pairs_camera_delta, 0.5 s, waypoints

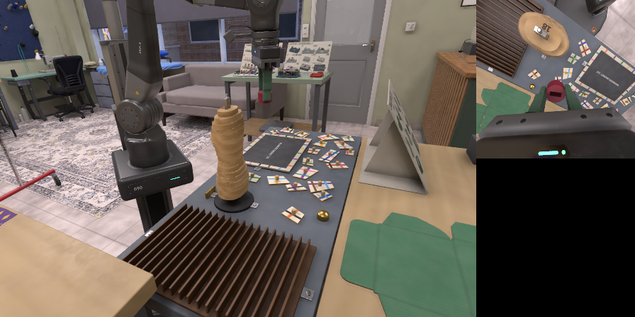R 71 -172 709, 4 89 45, -15 -44 89, 36. Base. Camera 464, -5 -90 -43

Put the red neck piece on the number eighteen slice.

position x=-107 y=-70 z=-67 rotation rx=-0.1 ry=+19.1 rz=+9.1 grip=-10 | base forward=+0 left=+0 turn_left=+0.0
